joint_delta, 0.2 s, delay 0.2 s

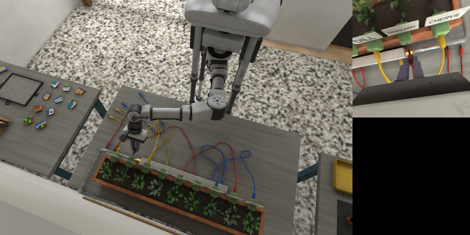R joints -17 105 88 87 100 85 -72, 829 -260 136, 44 1 -90, 1 -100 -1, 12. Torso joints 602. Base. Camera 1095 82 1169, -43 -18 -89, -33 94 -3

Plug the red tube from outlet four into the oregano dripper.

R507497502476500494522488
